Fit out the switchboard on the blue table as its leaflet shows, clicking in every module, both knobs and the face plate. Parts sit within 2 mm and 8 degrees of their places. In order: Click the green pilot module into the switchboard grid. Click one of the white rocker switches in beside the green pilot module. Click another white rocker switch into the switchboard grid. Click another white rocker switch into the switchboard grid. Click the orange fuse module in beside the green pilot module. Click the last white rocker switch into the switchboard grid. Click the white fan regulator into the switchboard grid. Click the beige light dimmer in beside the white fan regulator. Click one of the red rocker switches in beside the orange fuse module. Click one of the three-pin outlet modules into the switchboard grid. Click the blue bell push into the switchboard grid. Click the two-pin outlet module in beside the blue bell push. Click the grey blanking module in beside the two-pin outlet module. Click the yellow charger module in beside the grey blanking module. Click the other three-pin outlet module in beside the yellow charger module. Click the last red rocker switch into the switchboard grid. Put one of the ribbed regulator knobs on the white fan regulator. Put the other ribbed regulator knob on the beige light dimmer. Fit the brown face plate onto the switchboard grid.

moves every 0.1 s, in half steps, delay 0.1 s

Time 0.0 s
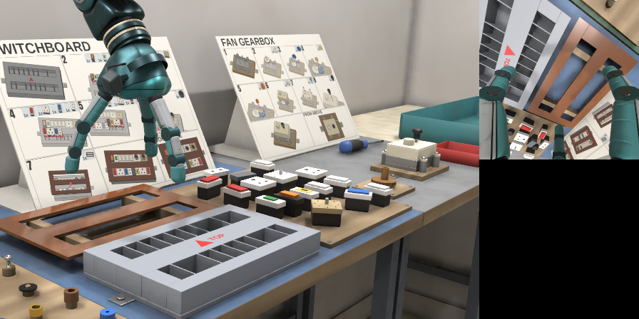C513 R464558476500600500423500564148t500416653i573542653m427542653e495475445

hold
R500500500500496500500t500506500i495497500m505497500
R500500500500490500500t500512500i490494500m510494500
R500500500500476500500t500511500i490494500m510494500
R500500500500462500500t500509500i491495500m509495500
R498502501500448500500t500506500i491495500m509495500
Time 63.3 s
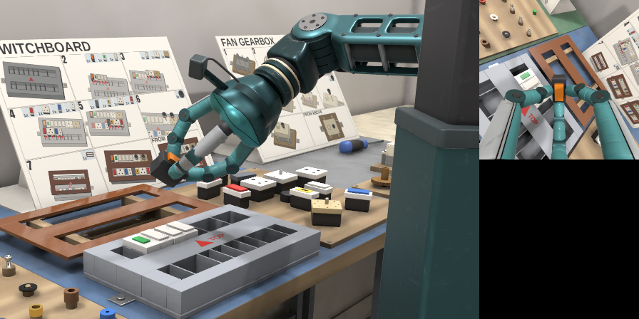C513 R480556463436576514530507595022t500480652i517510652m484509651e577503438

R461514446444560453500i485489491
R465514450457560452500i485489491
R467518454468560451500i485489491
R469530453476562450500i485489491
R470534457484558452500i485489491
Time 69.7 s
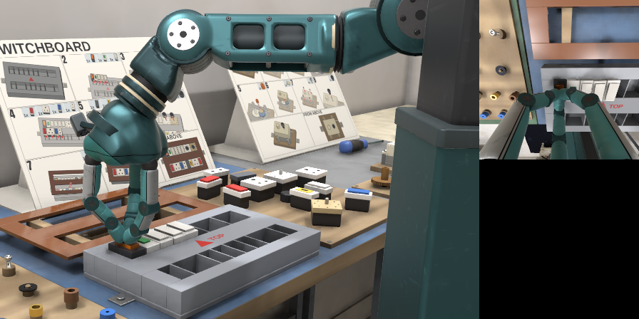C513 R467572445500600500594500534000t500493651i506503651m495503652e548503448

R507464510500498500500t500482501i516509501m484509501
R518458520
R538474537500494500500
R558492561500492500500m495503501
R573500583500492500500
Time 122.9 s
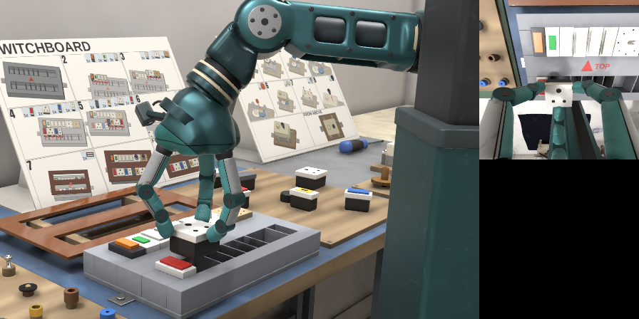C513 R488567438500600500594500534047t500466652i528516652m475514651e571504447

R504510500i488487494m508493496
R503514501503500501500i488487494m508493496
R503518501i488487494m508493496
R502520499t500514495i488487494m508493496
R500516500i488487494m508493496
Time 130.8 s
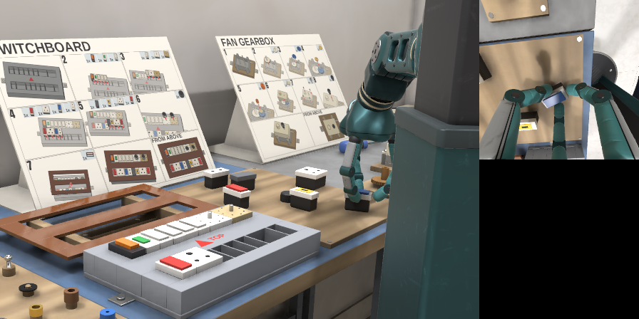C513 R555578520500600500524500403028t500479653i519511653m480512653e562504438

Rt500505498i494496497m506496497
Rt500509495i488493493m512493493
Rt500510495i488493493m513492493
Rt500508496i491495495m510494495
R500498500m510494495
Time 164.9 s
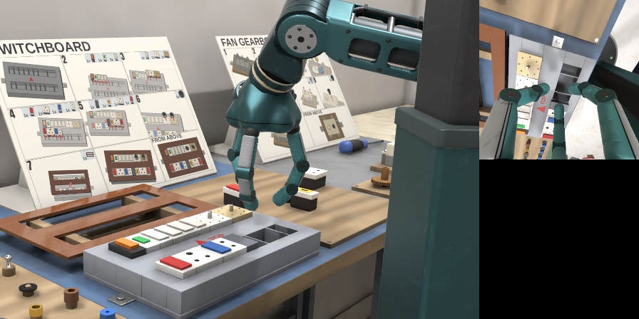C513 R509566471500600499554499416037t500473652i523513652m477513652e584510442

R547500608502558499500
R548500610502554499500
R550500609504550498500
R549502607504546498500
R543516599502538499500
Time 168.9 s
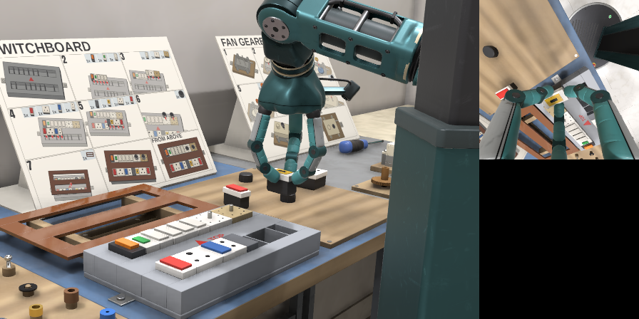C513 R518562483501600501475501403022t500481651i516509651m483510651e574512442

R460512397497490499500m514490492
R464522411497490499500m514490492
R473524435i489494494m514490492
R483518459496496500500m514490492
R491508482m514490492
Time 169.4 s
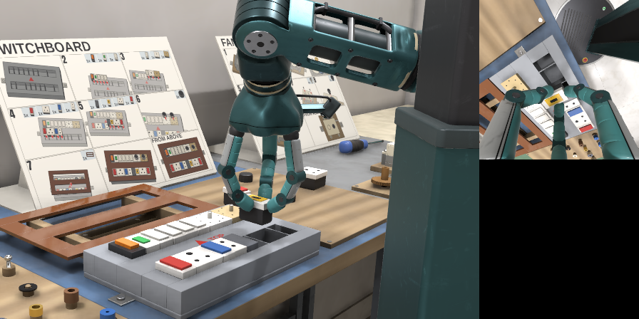C513 R508566459500600501482501402022t500481651i516509651m483510651e571513448

R497502495t500507497i494496497m509493495
Rm509493495
Rm509492495
Rm509492495
Rm509492495
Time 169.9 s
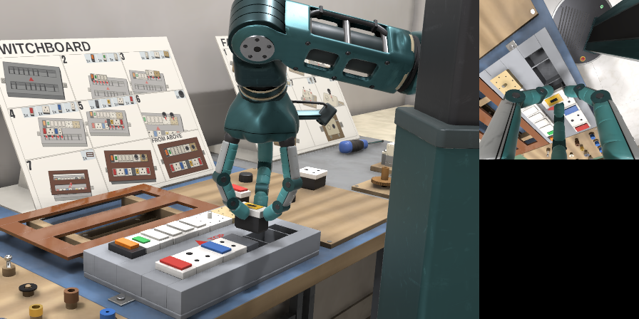C513 R507567457501600499483499402023t500480651i516509651m482510651e570513448

Rm509492495
Rm509492495
Rm509492495
Rm509492495
R500502500501500502500m509492495
R502506499502500504500i494496498m509492495
R502512499504498505500m509492495
R502518499m509492495
R500522500i494496497m509492495
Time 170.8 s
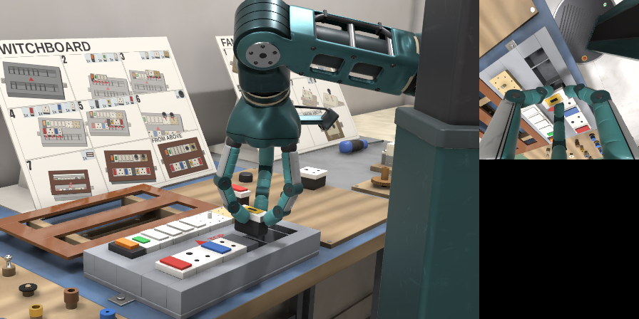C513 R508568457498600501483501401023t500480651i516509652m482510651e571513448

R500520500i494496497m509491495
R500516500i494496497m509491495
R500514500i494496497m509491495
R500510500i494496497m509491495
R500506500i494496497m509491495
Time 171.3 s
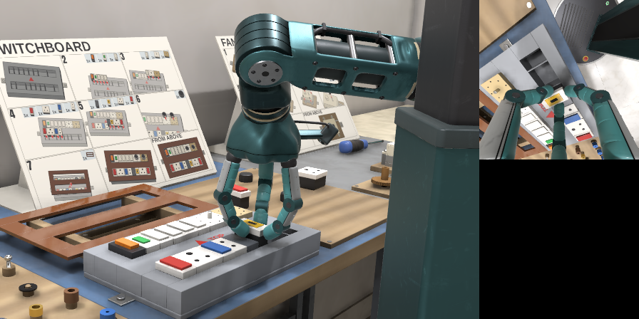C513 R508573457498600501483501401023t500480651i516509651m482510651e571513448

Rt500509496i492495496m511490494
Rt500510496i490494495m512489493
Rt500511495i489493494m514488492
R500500500i489493494m513488492
Rm513488492
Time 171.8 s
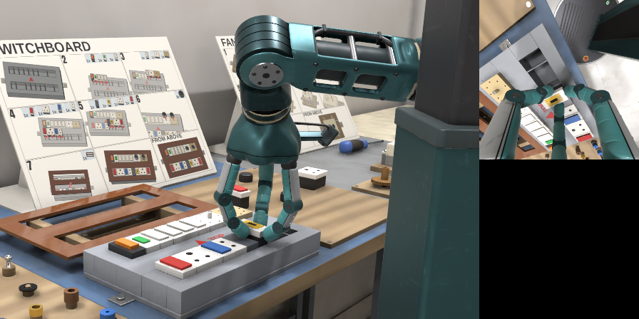C513 R508573457498600501483501401022t500481651i516509651m483510651e571513448

Rm513488492
Ri490493495m513488492
R500500500i490493495m513488492
Ri490493495m513488492
Rm513488492
Rm513488492
Ri490494495m513489492
Rt500505498i495497498m506494497
Rt500499500i500500501m500500501
Ri501500500m499500500
Rt500499500i501501500m499501500
Rt500498500i502501499m498501499
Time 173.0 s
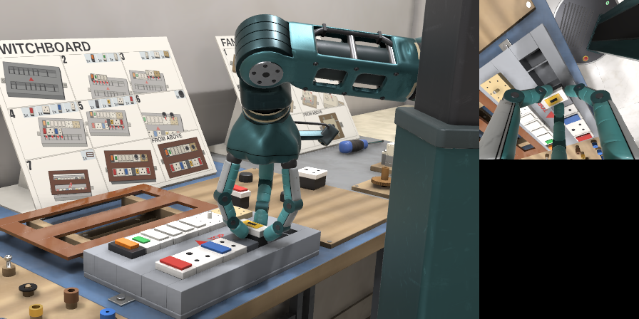C513 R508573457498600501483501401026t500479652i517510652m481511652e571513448

hold
hold
Rt500499500i503501500
R500492500t500498500i503502501m499501501
R500480500m498501501
R499476503499500498500t500503501i498499501m502499501
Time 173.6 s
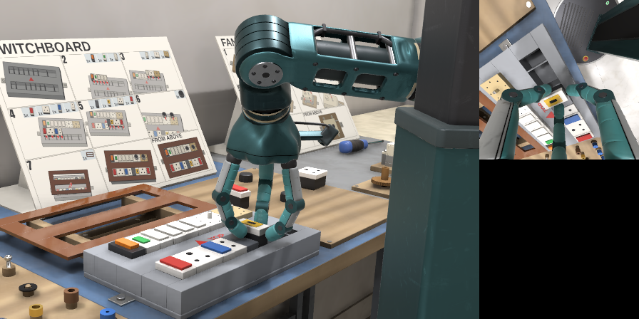C513 R508572457498600501483501401032t500476652i520512651m479512652e571513448

R497482504498500496500m503498501
R494488505t500504500m504498500
R493494503t500505500i496498500m505497500
R494496505t500505500i496498500m505497500
R495498504t500505500i496498500m505497500
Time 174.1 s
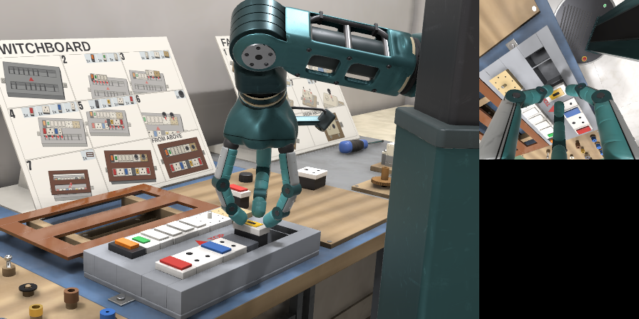C513 R507568458500600500484500401022t500481652i517510652m483510653e569513448

R495500504t500505500i496498500m505497500
R497504504t500505500i496498500m505497500
R499506503t500505500i496498500m505497500
R498506501t500505500i496498500m505497500
R500508500t500505500i496498500m505497500
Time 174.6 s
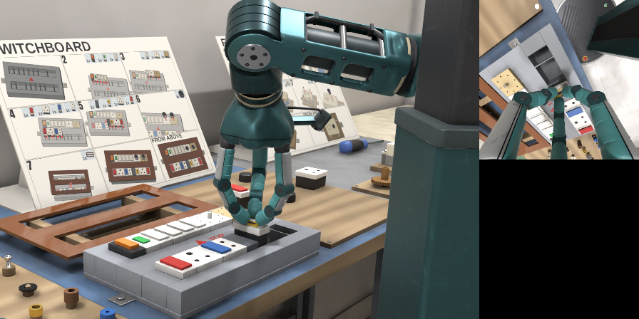C513 R506569459500600501483500401008t500488653i512507652m490506653e569513447

R500514500t500505500i496498500m505497500
R503518501t500504500i496497500
R501518502i495497500
R501520502t500504498i497498498m505497497
R503530501t500507497i495497497m508495496
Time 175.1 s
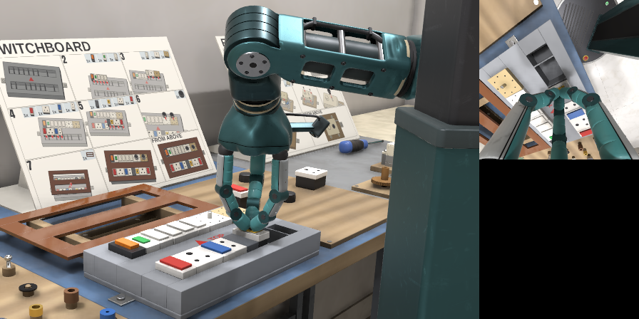C513 R505571459499600500484500401000t500492654i507504653m493504654e568513447

R503530501t500512494i489494493m514492492
R503522501t500520488i477487483m525486482
Rt500528481i468482472m534480470
hold
Rm533481471
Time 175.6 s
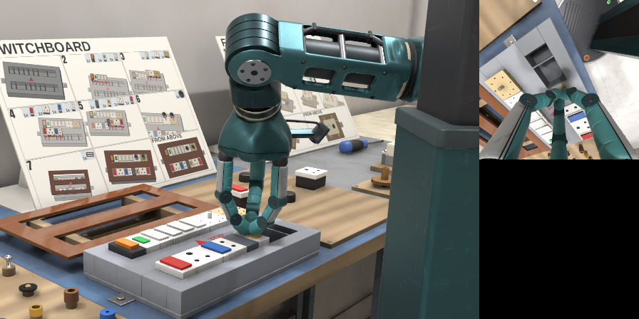C513 R505573459499600501483501401000t500494653i506503652m494503653e568513447

R503512501t500521486i476486479m527484477
R503498501t500498496i497498494m504497493
R504478505t500475500i521512501m479512500
R503456512500502500500t500470501i528516502m471517501
R509458529500506500500t500473502i526515503
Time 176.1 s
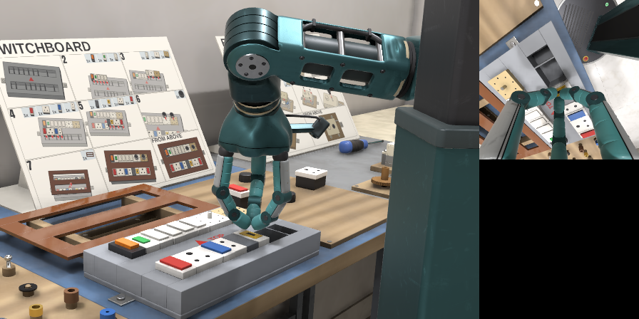C513 R506569460500600501483500401032t500474652i520512652m480512652e569513447

R519478553500510500500
R527494580500512500500
R533500602500514500500
R535500614500514500500
R537500620502512499500
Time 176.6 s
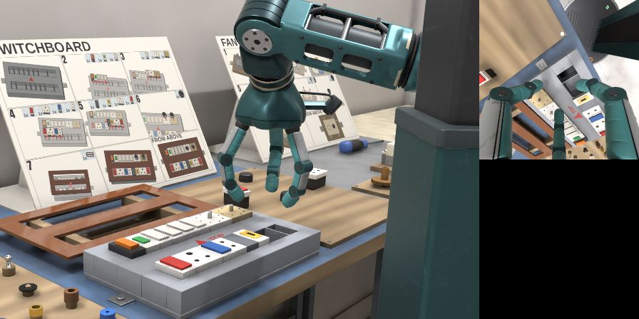C513 R513566481499600499473499404063t500461653i535520653m465520653e571513444

R537498620502510499500
R538498621
R538500621504500500500
R538500621504496500500
R537500620502492499500
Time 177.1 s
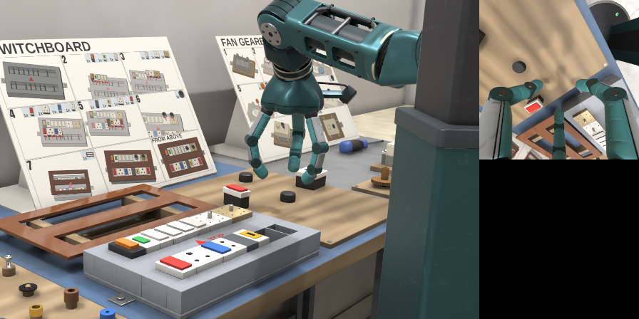C513 R522566508499600499469499405063t500461653i535520653m465520653e564513445

R537498622502488499500
R537498622504484498500
R537498622504482500500
R534510612503482501500
R531526602502482499500
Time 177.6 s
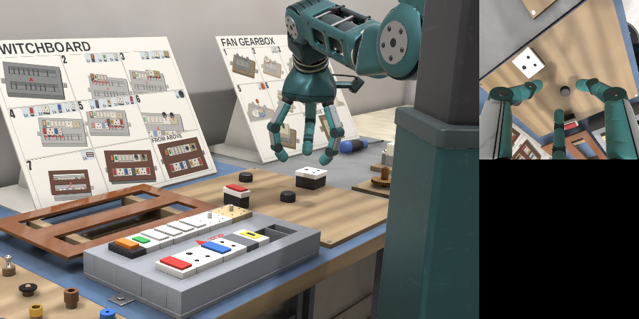C513 R533566542499600499482499402063t500461653i535520653m465520653e555511464

R525530579502484499500
R516522552503488501500
R507510528
hold
R498500501
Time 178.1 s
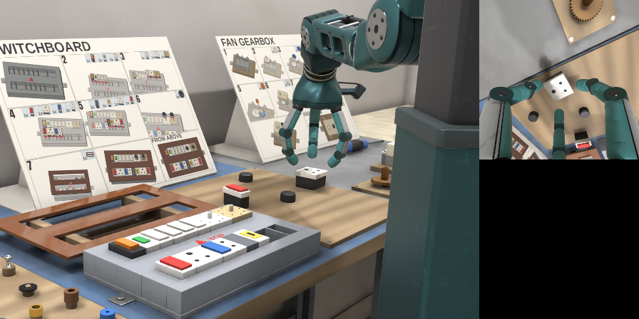C513 R537571554499600500491500400063t500461653i535520653m465520653e554509473

hold
hold
hold
R500510500499500498500
R500520500
R500526500
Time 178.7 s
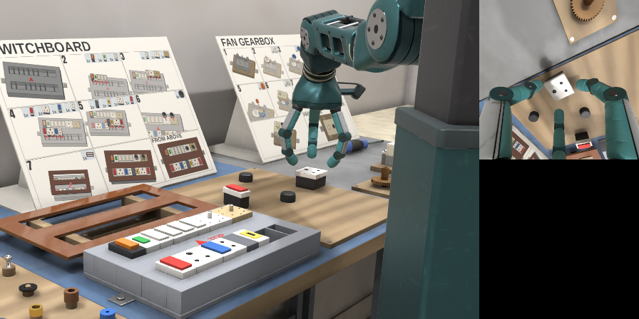C513 R537572554500600500491500400063t500461653i535520653m465520653e554509473

R500526500t500504500i497498500m503498500
R500522500t500506500i492496500m508495500
R500514500t500506500i491495500m505497500
Rt500506500i495497500m505497500
Rt500502499i499499499m503498499
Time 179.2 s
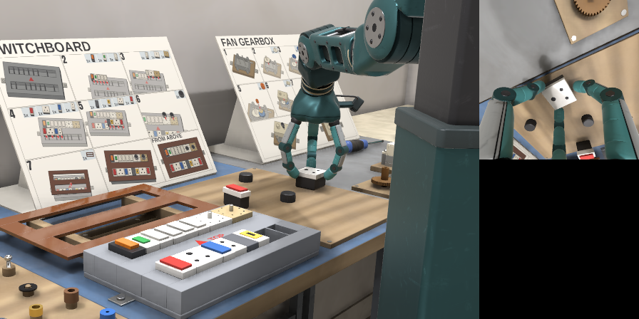C513 R536577554500600500491500400052t500465653i529517653m470518653e554508474

Rt500506498i494497498m510494497
R500502500t500511496i488493495m516491494
Rt500515495i485491494m519489492
hold
Ri488493495
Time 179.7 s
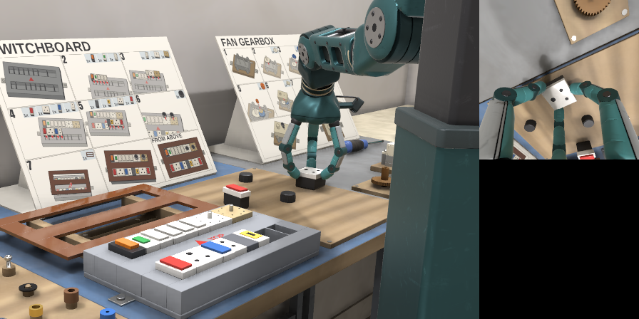C513 R537578554500600500491500400047t500467652i524514651m471517652e554508474

hold
R500498500
R500486500
R500470500
R500450500
R498436496
R495440480500504500500
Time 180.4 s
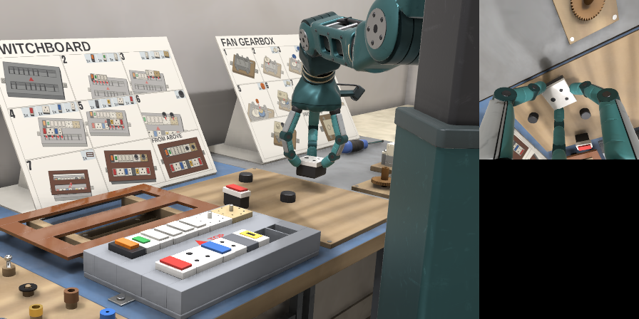C513 R536570554500600500491500400047t500467652i524514651m471517652e554509473

R490456460499508498500
R481478434499512498500
R475492410498516501500
R470500390498518501500
R467500385500518500500
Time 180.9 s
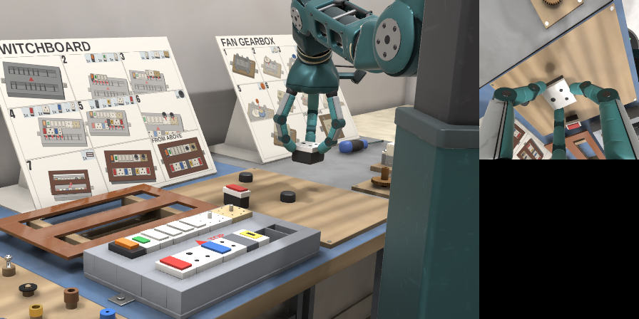C513 R532562538500600500481500402047t500467652i524514651m471517652e555511463

R468502382500516500500
R468502382498514501500m517488493
R468502382497510499500m517488493
R465502381497506499500m517488493
R465502381498500501500m517488493
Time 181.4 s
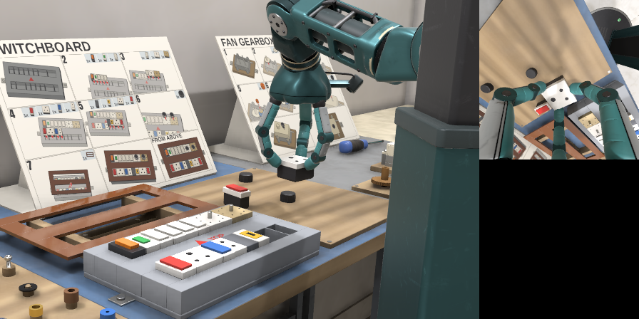C513 R524562508501600501469501405047t500467652i524514651m471517652e563513445

R467500381498496501500m517488493
R467500381496492502500m517488493
R466504383496488500500m517488493
R469514393497484499500m517488493
R473524407497484499500m517488493
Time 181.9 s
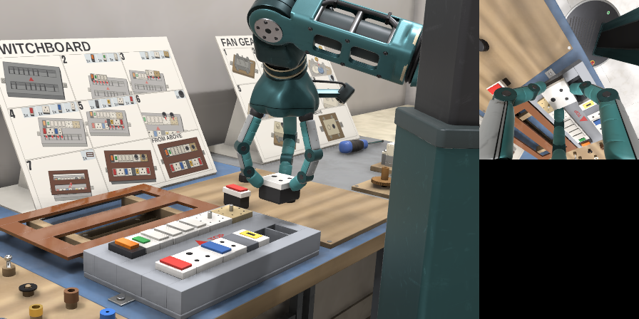C513 R514563476501600501476502403047t500467652i524514651m471517652e574512444

R481524432496486502500m517488493
R488518457496490502500m517488493
R495510480m517488493
Rm517488493
R499500498m517487493
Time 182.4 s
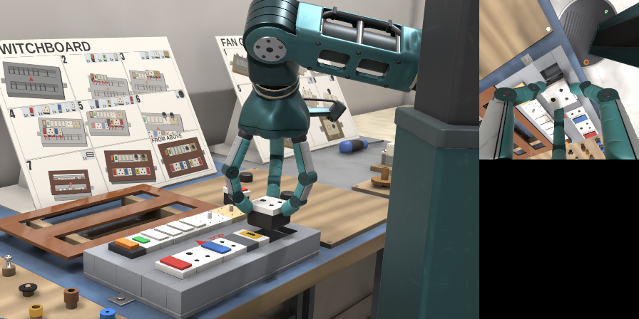C513 R512567465500600500483500401047t500467652i524514651m471517652e575512447

Rm517487493
Rm517487493
Rm517487493
Rm516487493
Rm516487493
Rm516487493
Rm516487493
R500502500m516487493
R498506501m516487493
R498510501500502500500m516487493
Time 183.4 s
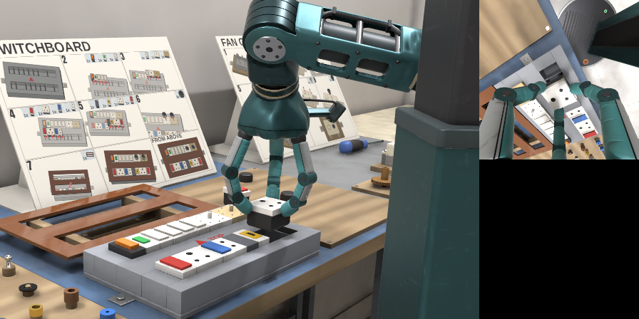C513 R512567465500600500483500401047t500467652i524514651m471517652e575512447

R498516501m516487493
R500518500m516486493
R500518500m516486493
R500516500m516486493
R500512500m516486493
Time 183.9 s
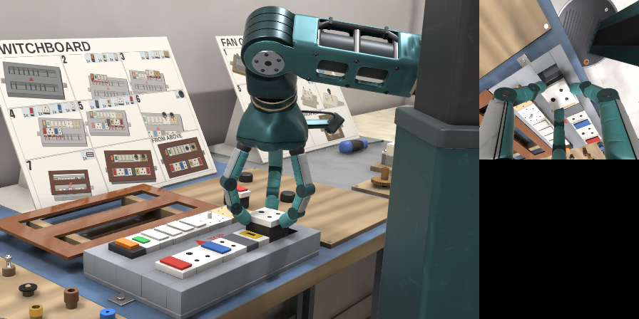C513 R511571465500600500482500402047t500467652i524514651m471517652e574512447

R500508500501500502500m516486493
R500504500m516486493
Rm516486493
Rm516486493
Rm516486493
Rt500511496i491495496m512489495
Rt500504499i497498499m504496499
Rt500499500i501500500m499500500
Rt500499500m499501500
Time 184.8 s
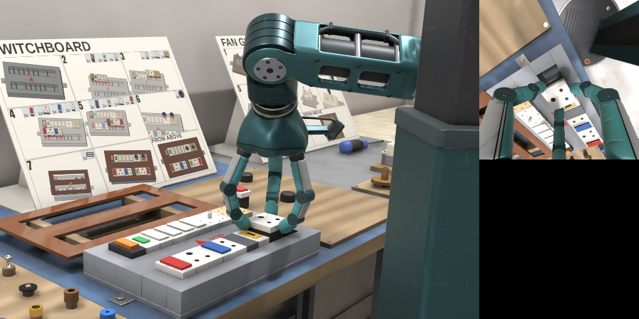C513 R511573465499600500482500402049t500466652i525515652m470517653e575512447

Rt500499500i501501500m499501500
Rt500498500i502501500m498501500
Rt500497500i503502500m497502500
Rt500497500m496502500
Rt500499500
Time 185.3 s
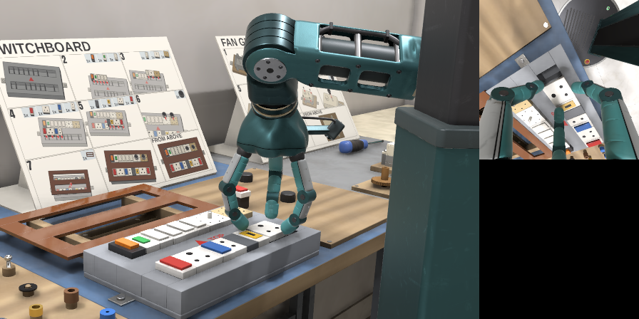C513 R511573465499600500482500402055t500462653i528516652m468518652e575512447

Rm497502500
Ri503502500m500500501
R500490500m501499500
R500480500t500503500i499499501m502499500
R500480500499500498500t500509500i492496501m507496500
R500486500t500512500i491495501m511494500
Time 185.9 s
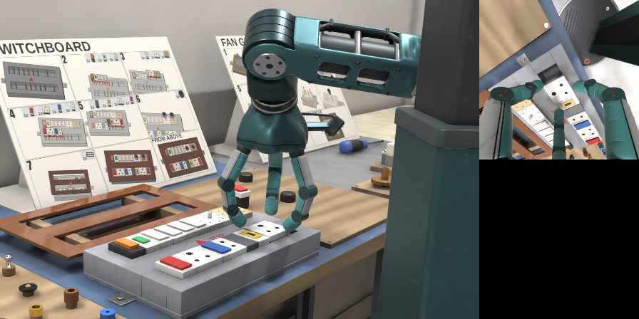C513 R511571465499600500482500402058t500462653i531518652m466519653e575512447

R498490501t500512500i489494500m511494500
Rt500512500i493496500m511493500
R500498500t500505500i495497500m505497500
Rt500504500i496498500m505497500
R500502500t500503499i495497498m505497498
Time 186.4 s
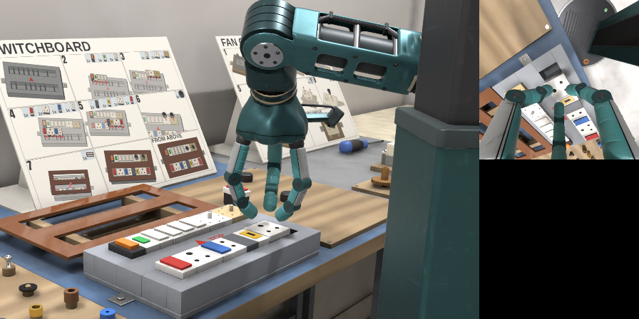C513 R511569465500600500482500402027t500480653i519511653m480511653e574512446

R500504500t500510496i488493494m512493494
R500506500t500501500i499500500m501499500
R500506500t500498501
R500510500
R500514500
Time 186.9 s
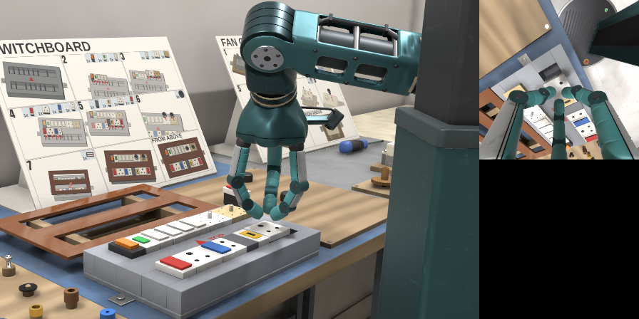C513 R511570465500600500482500402017t500483652i514508652m485509652e574512446

R500518500
R500518500
R500522500
R500524500
R500524500
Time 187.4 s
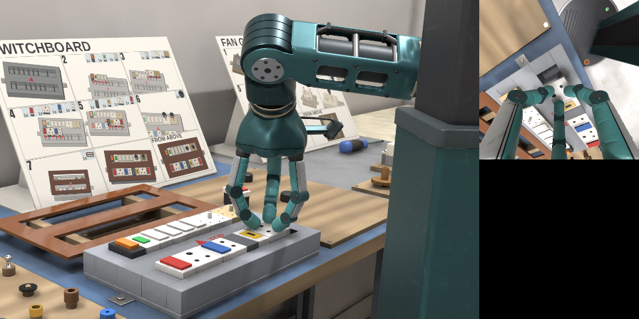C513 R511573465500600500482500402019t500482652i515509652m484509652e574512447

R501524502t500499501i501501501
Rt500502499i498499499m503498499
Rt500506498i492496497m508495497
R500520500t500508497i490494495m510494495
R500508500t500503499i495497498m504497498
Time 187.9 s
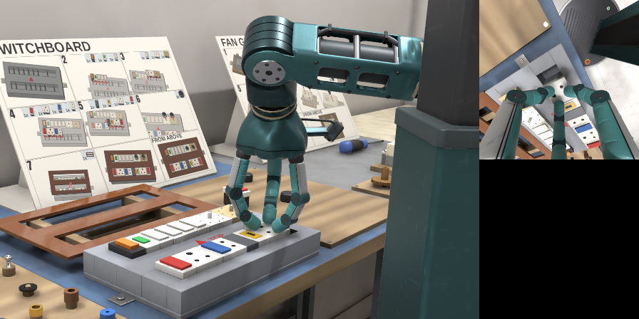C513 R511574466500600501482501402012t500484650i512507650m488507650e574512446

R500490496t500493502i507504502m493504502
R498464501497502499500t500487503i515509504m485508504
R496446515500504500500
R492460544500508500500i508505502m492505502
R488484572500512500500
